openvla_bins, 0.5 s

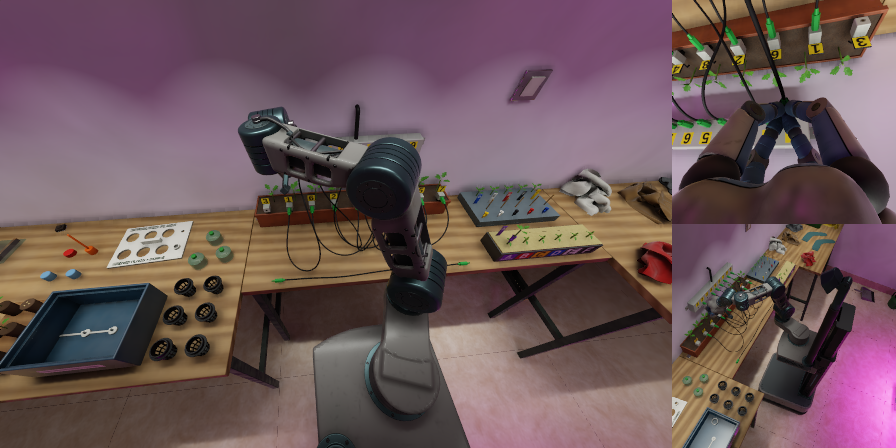R -117 -174 708, 4 7 100, -67 -74 8, 0, tips 0 -11 160, 15 0 160, 0 6 157, -10 0 159. Base. Head -8 50. Camera 724, 0 -64 -77

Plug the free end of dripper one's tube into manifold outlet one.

124 106 150 128 128 126 0 128 124 130 134 128 134 128 133 133 122 128 134 128 128 128 128 128
